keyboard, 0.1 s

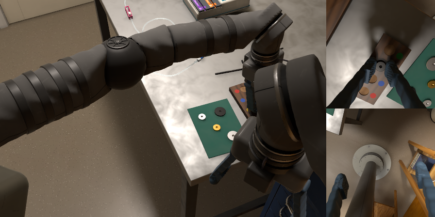R 128 571 247, 0 100 0, 79 0 -61, 124. L 223 814 619, 6 100 -7, -75 0 -67, 17. Camera 847, -2 80 60, 100 3 0

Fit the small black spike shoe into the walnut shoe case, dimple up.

L> x2
